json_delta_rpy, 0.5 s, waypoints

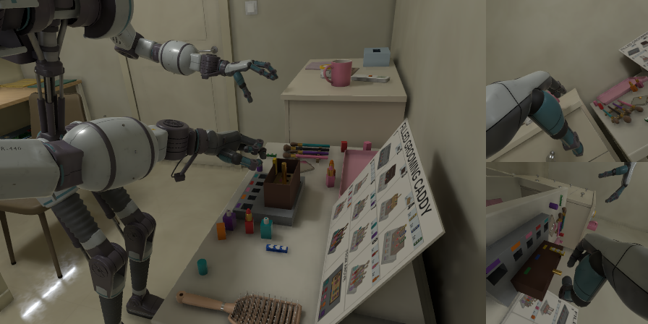R 643 -23 143, 94 1 -33, -1 100 -1, 13, tips 24 35 134, 26 81 135, 9 55 92. L 491 498 206, 67 -6 -74, -74 7 -67, 119, tips 22 14 152, 30 -130 154, 6 -130 154. Base. Camera 864 -794 528, -31 84 -44, 95 31 -7

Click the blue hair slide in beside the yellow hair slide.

{"right": {"position": {"x": 48.5, "y": -99.5, "z": -4.8}, "rotation": {"roll": -0.8, "pitch": 36.5, "yaw": 0.6}, "thumb": {"thumb_x": 0.0, "thumb_y": -0.2, "thumb_z": 0.1}, "index": {"index_x": 0.0, "index_y": 0.1, "index_z": 0.0}, "middle": {"middle_x": 0.0, "middle_y": -0.1, "middle_z": -0.4}}, "left": {"position": {"x": 0.1, "y": 0.0, "z": -0.1}}, "base": {"forward": 0.1, "left": 0.2, "turn_left": 0.0}}
